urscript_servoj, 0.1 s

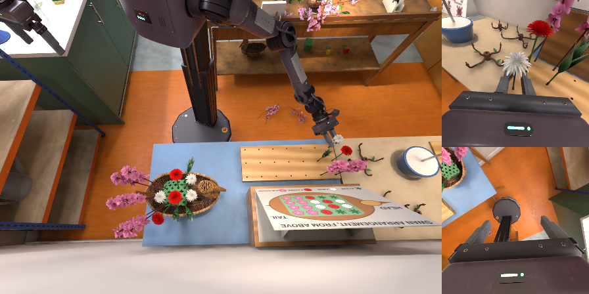R joints -18 146 48 112 -79 54 151, 402 -190 536, 0 -1 -100, 0 -100 1, 110. L joints -44 41 18 45 24 15 83, 94 831 55, 51 75 -42, 83 -56 2, 24. Torso joints 921. Base. Camera 659 493 960, -34 -16 -92, -39 92 -2
servoj([-0.3057, 2.5512, 0.8376, 1.9540, -1.3753, 0.9347, 2.6343]) # right
rq_move(0) # right
servoj([-0.7734, 0.7081, 0.3057, 0.7822, 0.4117, 0.2677, 1.4560]) # left
rq_move(198) # left
set_torso([0.921])
set_base([0.000, 0.000, 0.0000])

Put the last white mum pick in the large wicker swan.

servoj([-0.3082, 2.5546, 0.8384, 1.9510, -1.3742, 0.9351, 2.6353]) # right
servoj([-0.7671, 0.7031, 0.3075, 0.7802, 0.4164, 0.2634, 1.4540]) # left
rq_move(254) # left
